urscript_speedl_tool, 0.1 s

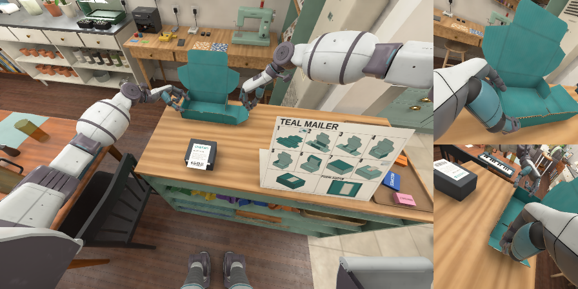R 164 538 589, 5 99 -12, -98 7 16, 0, tips 19 55 151, 29 64 155, 6 67 151. L -174 574 652, 80 58 -17, -20 -2 -98, 48, tips 25 -9 153, 25 -101 155, 9 -54 93. Base. Head 0 56. Camera 647, 0 83 56, 100 0 0

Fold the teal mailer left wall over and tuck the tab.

speedl(in_tool([0.000, 0.000, 0.000, 0.00, 0.00, 0.00]), a=5) # right
rq_move(255) # right
set_thumb([0.000, 0.000, 0.000]) # right
set_index([0.000, 0.000, 0.000]) # right
set_middle([0.000, 0.000, 0.000]) # right
speedl(in_tool([-0.008, -0.004, -0.002, 0.01, 0.08, 0.00]), a=5) # left
rq_move(162) # left
set_thumb([0.000, 0.000, 0.000]) # left
set_index([0.000, 0.000, 0.000]) # left
set_middle([0.000, 0.000, 0.000]) # left
set_base([0.000, 0.000, 0.00])
set_head([0.00, 0.00])
